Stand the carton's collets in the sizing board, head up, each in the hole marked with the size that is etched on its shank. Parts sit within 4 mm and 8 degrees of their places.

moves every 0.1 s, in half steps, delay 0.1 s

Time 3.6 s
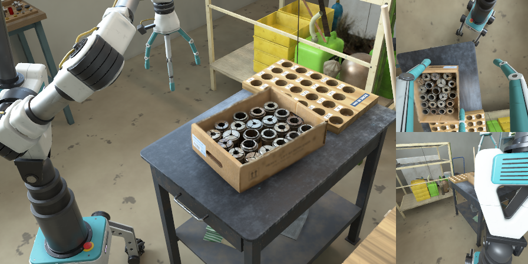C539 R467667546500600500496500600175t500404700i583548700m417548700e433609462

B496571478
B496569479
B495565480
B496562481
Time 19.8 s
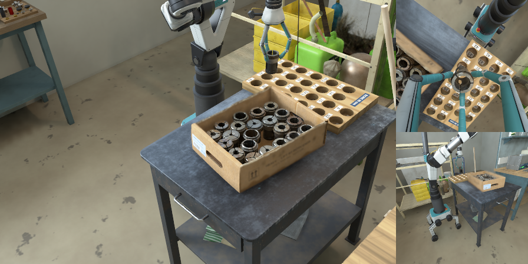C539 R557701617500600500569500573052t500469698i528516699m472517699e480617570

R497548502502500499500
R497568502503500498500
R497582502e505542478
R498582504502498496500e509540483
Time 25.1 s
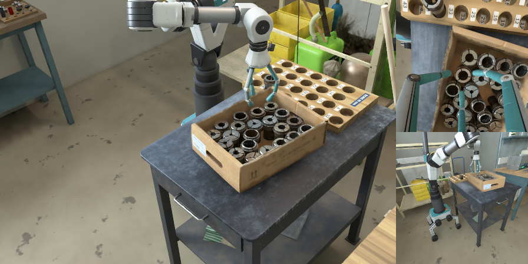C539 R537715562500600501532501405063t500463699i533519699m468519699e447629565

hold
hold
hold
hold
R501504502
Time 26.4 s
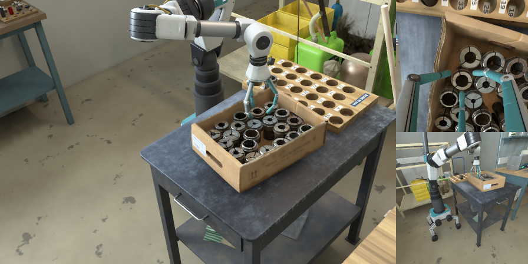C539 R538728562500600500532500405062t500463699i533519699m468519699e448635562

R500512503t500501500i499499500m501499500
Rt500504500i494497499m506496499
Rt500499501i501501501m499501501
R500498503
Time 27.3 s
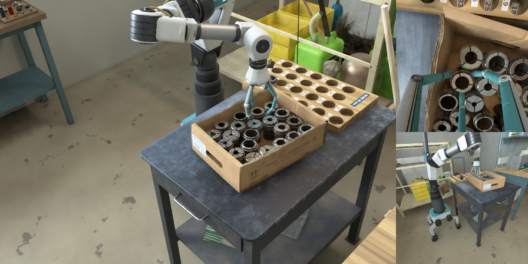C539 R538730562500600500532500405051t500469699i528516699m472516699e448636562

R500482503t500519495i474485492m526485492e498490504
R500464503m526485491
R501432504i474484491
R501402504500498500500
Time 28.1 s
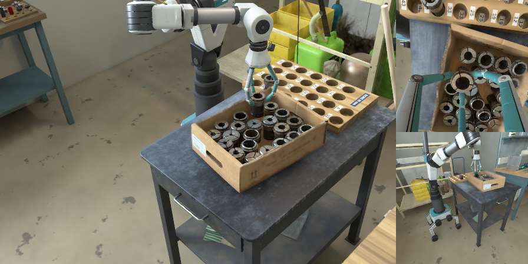C539 R538707562500600500535500406050t500470698i528516699m473516699e447625566

R548428580498460501500
R556454590500456500500
R559476596501454502500
R560488598501452502500e569476507
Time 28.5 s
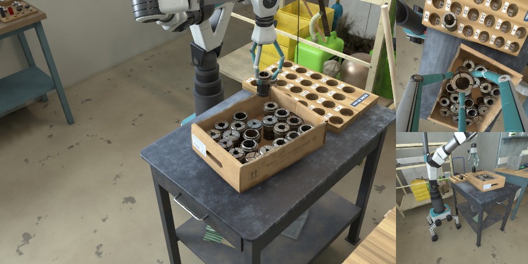C539 R546696575500600500556500417050t500470698i528516699m473516699e457618568

R561494600500452500500e571476510
R561494600502452499500e573480511
R558496599502454499500e576486512
R560496598502454499500e578488515
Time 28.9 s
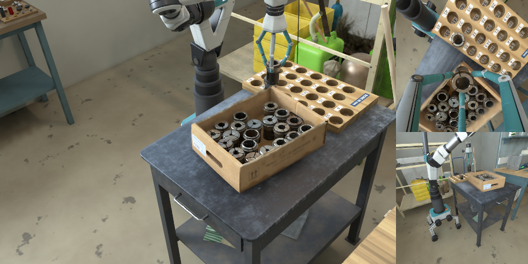C539 R557695592500600500577500436050t500470698i528516699m473516699e470614571

R558496599500454500500i473485491e579490516
R560494601500452500500e582492519
R561494600502452499500e584494523
R560496598502452499500e585496527
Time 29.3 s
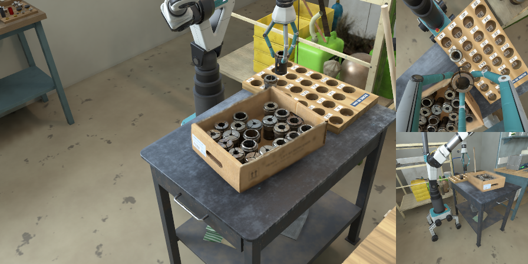C539 R567695608500600500592500460050t500470698i528516699m473516699e486612575

R560496598502454499500e584500528
R560496598500454500500e587504533
R560496598500452500500e587506536
R560496601500452500500e588508540
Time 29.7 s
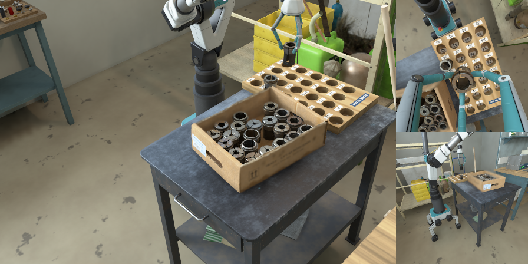C539 R578695624500600500599500488050t500470698i528516699m473516699e502611581

R561498602502454499500e587510546
R563502606502458499500e591516550
R561514600502466499500e586516554
R555522592499478498500
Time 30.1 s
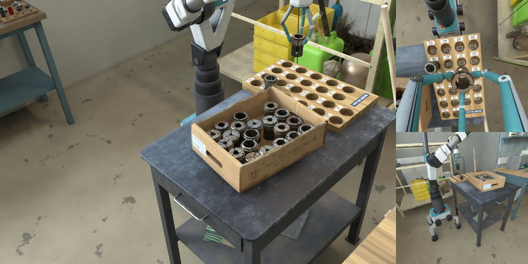C539 R589696642499600500599501515050t500470698i528516699m473516699e518613590

R537526565499488498500
R520524538
R507514512
R501506504502500499500
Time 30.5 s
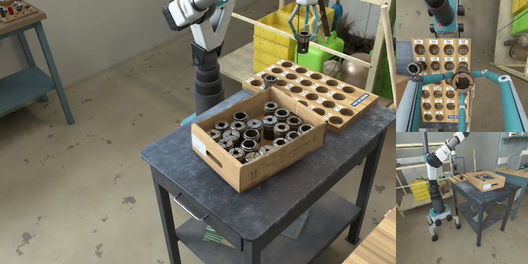C539 R595701652500600499597501522050t500470698i528516699m473516699e525615595

hold
hold
hold
R498506504
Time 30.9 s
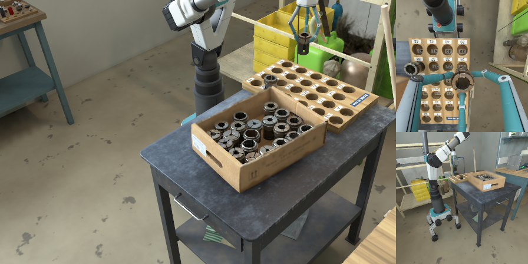C539 R595701652500600500597500522050t500470698i528516699m473516699e525615595

R498520504
R498546504499500498500
R498568504499500496500
R497582505e514528492
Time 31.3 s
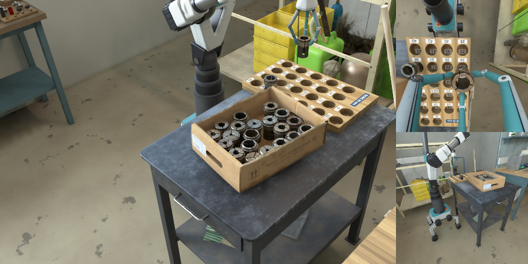C539 R595708652501600500598499522050t500470698i528516699m473516699e526618594

R497584502
R498568504
R500552503
R500542503
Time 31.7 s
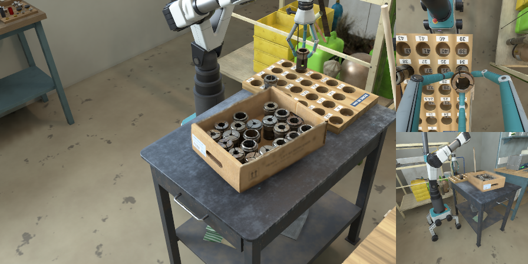C539 R595722652502600500597498522050t500470698i528516699m473516699e529623593

R498538504
R500534503
R500528503t500517496m527486491
R500516503
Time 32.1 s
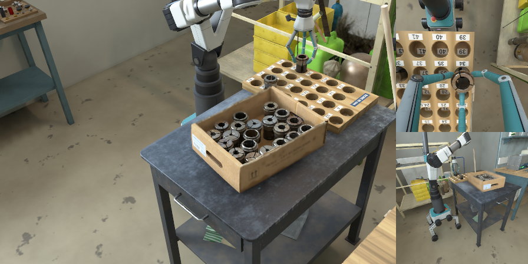C539 R595729652502600500597498522050t500470698i528516699m473516699e531626593

R500506503
hold
hold
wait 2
R500498503
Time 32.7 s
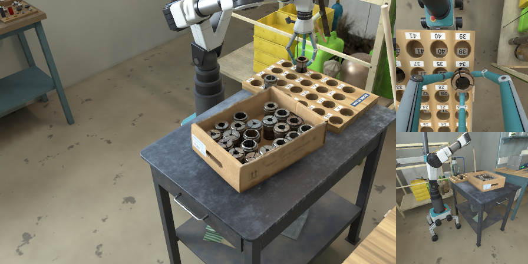C539 R595730652502600500597498522050t500470698i528516699m473516699e531627592

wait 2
R500500503t500509498i486492496m514492496
R500498503t500499500i500500501m500500501
R500488503i501500500m499500500
R498470501t500499500i501501500m499501500e490484500
R498438501t500498500i501501499m499501499e481468502
R496410495t500498500i501501500m499501500
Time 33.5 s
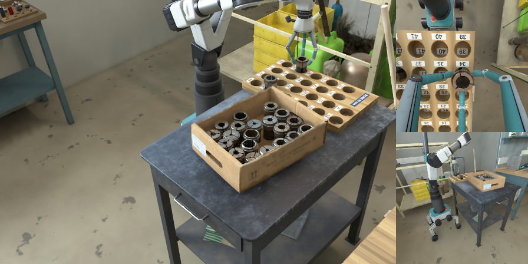C539 R595726652502600500597498522056t500467699i531518699m470518700e530624593

R482404468500496500500t500495500i502501500m497502500
R469416435498490501500m497501500
R456442402498482501500t500497501e415492432
R448464386498476501500e408504425
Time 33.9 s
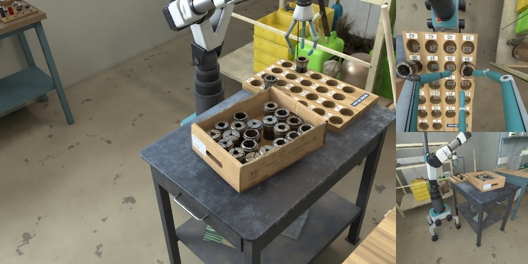C539 R591711643502600500596498527063t500463699i532519699m467519700e519619586

R443484380498472501500e403516423
R443494377498470501500e404524428
R443498377500470503500e403530432
R443498377500470503500e403532439
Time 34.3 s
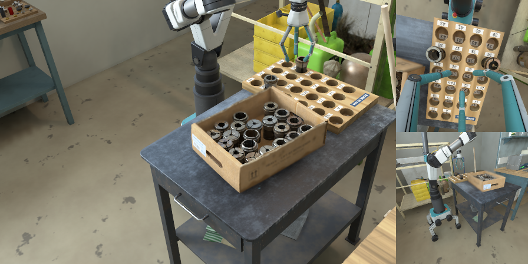C539 R581709621502600500590498543063t500462700i533519699m467519699e502622574

R443498380498470501500e402536445
R443500380498470501500e407536454
R444498378498470501500t500499500e405534461
R443498377498470501500e411532468
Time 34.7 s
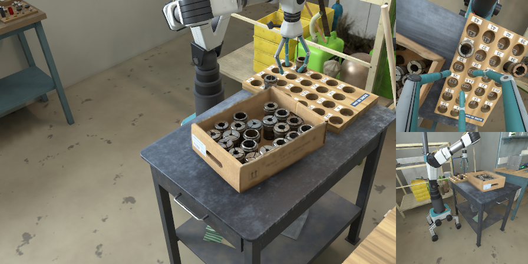C539 R571709600502600501581498559063t500462700i533519699m467519699e485628565

R443498377498470501500
R443498377497470502500
R444498378497470502500
R444498378498470501500e425534486
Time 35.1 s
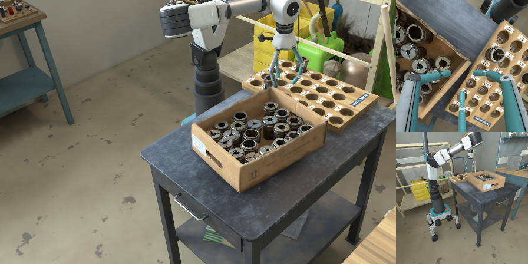C539 R561709578501600501569499572063t500462700i533519699m467519699e470634561

R443502380498472501500e433530489
R444506381498474501500e440532492
R450518392498480501500e451532493
R458530408498488501500
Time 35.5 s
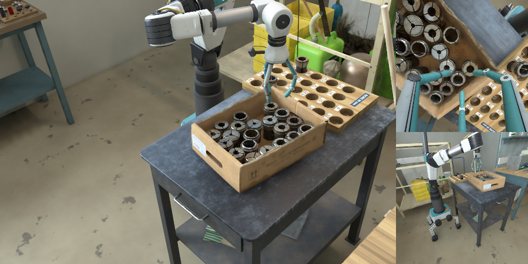C539 R551711557500600501557499582063t500462700i533519699m467519699e459639559

R473532440
R485526471
R495516491
hold
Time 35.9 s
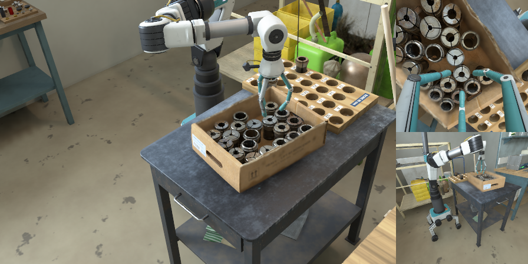C539 R547716549500600500555499583063t500462700i533519699m467519699e456643559

hold
hold
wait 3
R501494504
hold
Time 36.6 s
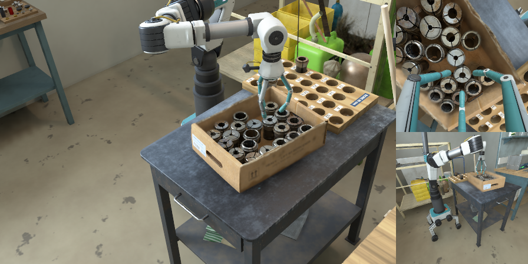C539 R547716549500600500555500583063t500462700i533519699m467519699e456643559

hold
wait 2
R501506504
R502516503500498500500
R502534503
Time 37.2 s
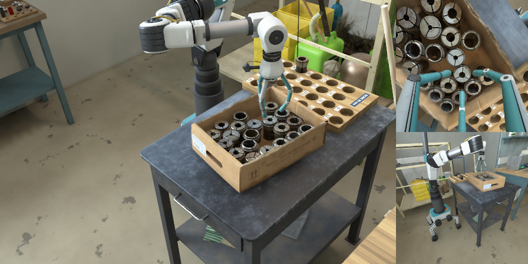C539 R547717549500600500555500583063t500462700i533519699m467519699e456643559

R501546502
R500550503
R500546503e502518496
R500534503
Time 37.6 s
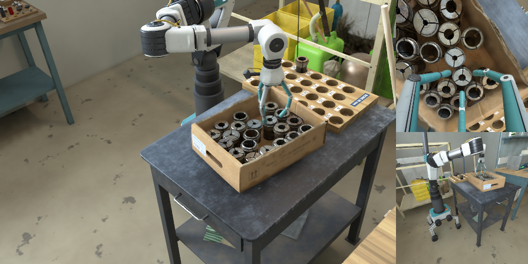C539 R548725549500600500554500584063t500462700i533519699m467519699e456647558

R501526504t500503500i498499500m502499500
R500518503t500505499i495497499m505497499
R500512503t500502500i498499500m502499500
R500506503
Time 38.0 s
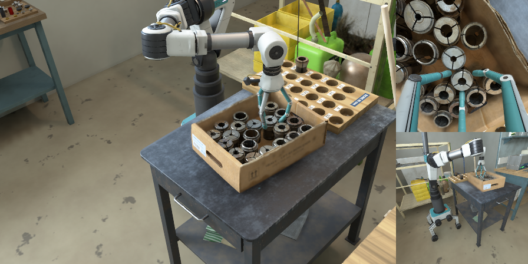C539 R548730549500600500554500584057t500465699i530518699m470518699e456648557

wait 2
Rt500503500i498499500m502499500
Rt500503499i497498499m503498499
Rt500510498i488493498m512493498
Rt500517496i479488494m521488494
R500494503t500521495i474485492m527485492
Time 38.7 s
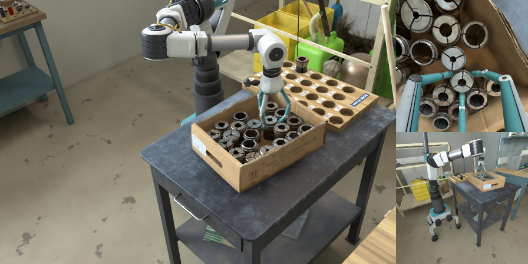C539 R548731549500600500554500584052t500468699i528516699m472516699e456648557

R500482503
R500464503i475485492m526485492
R501430502
R500400503e499462508
R502372506e503450513
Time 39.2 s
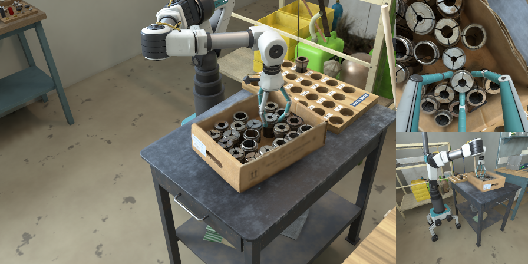C539 R548724549500600500554500584051t500468699i528516699m472516699e456645558

R507360512e510448513
R529372533e533448512
R555396556e556450512
R579430580e577454513
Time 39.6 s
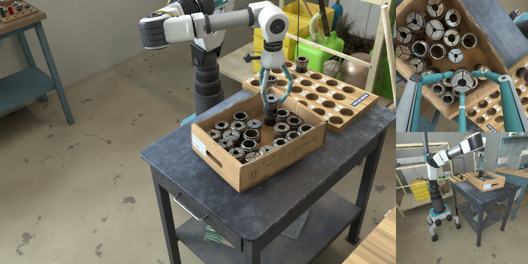C539 R550703551500600500554499584051t500468699i528516699m473516699e460636560

R590456594e590464513
R596478602e596472515
R599488603e596478518
R598494604e600480523
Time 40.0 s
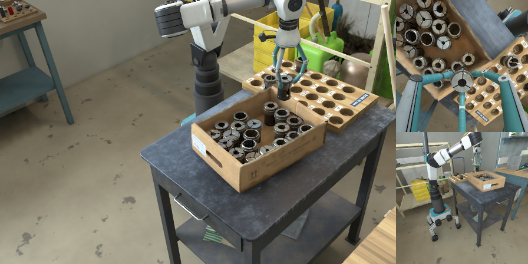C539 R566696567500600500554500584051t500468699i528516699m473516699e477629563

R598496604e601484527
R598496604e603486533
R598494604e606486541
R600494604e606490546
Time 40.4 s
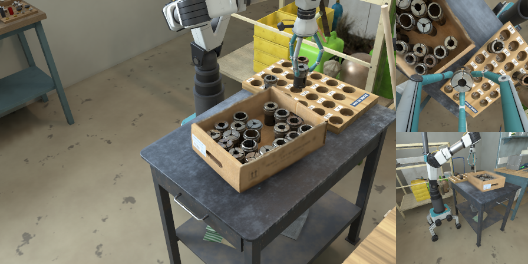C539 R583696584500600500554500584051t500468699i528516699m473516699e495626569

R600494604e609492554
R598494604e607498558
R598496604e608502565
R596498602e602504570
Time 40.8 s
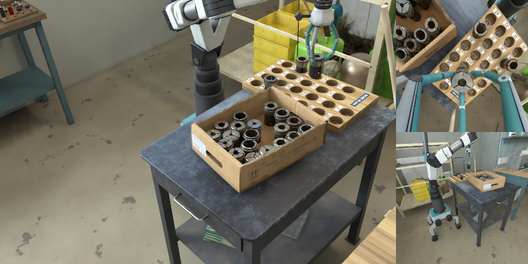C539 R600696601499600500554500584051t500468699i528516699m473516699e514625579

R596500602e601510576
R587510594t500519495i474486492m525484492e594516573
R575520581e578524563
R551526554e552522543
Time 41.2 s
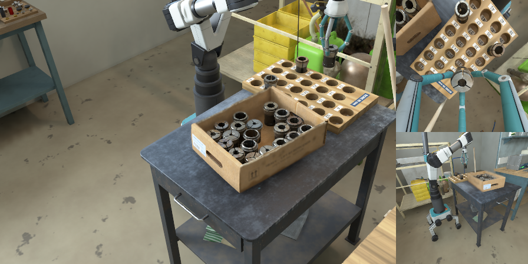C539 R617698618499600500554500584051t500469699i527516699m472516699e531627592

R526524530
R509512511
R501502504
hold
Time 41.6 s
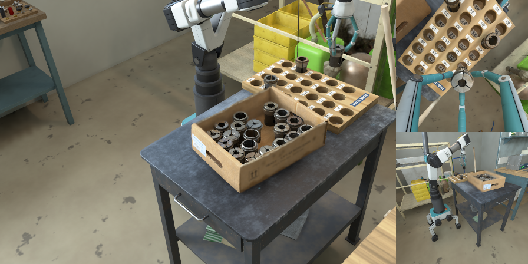C539 R622702623500600500554500584051t500469699i527516699m472516699e534629595

hold
hold
hold
hold
hold
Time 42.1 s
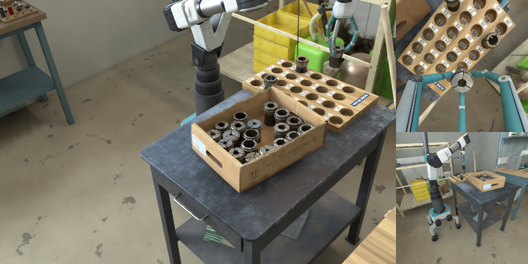C539 R622703623500600500554500584051t500469699i527516699m472516699e534629594

R498510504
R498528504
R498562504500502497500
R498584504e502540480
R497590502e506540485
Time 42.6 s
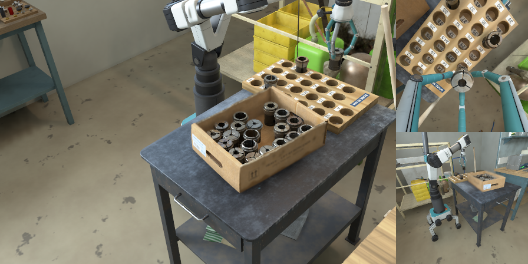C539 R622710623501600500555499584051t500469699i527516699m472516699e534633592

R498578504
R498562504
R498550504
R500540503
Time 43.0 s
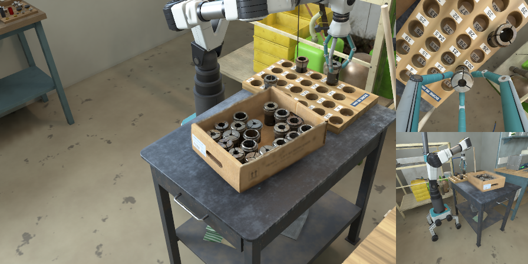C539 R622724623501600501555499583051t500469699i527516699m472516699e535639591

R498534504i475485491m526485491
R500520503
R500508503
hold
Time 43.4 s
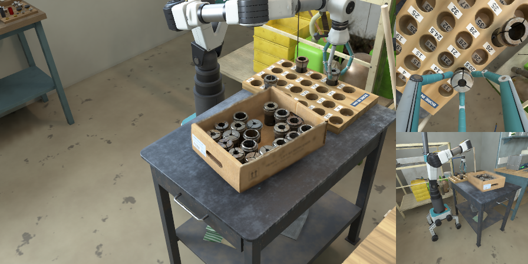C539 R622730623501600501555499583051t500469699i527516699m472516699e536641590

hold
hold
R500498503502498499500t500509498i487492496m513492496
R500496503t500499500i500500501m500500501
R498484501i501500500m499500500
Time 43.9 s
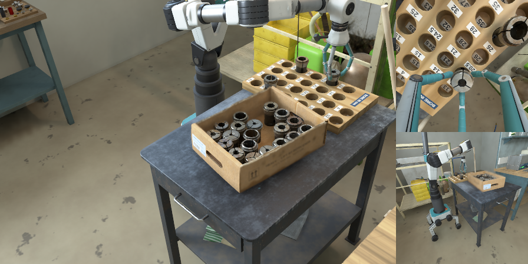C539 R622730623502600501555498584053t500468699i528517699m471517699e536642590

R497468502t500499500i501501500m499501500e498484504
R498440501t500499500i501501499m499500499e495470507
R496416498t500498500i501501500m499501500e491460507
R481406476t500497500i503501500m498501500
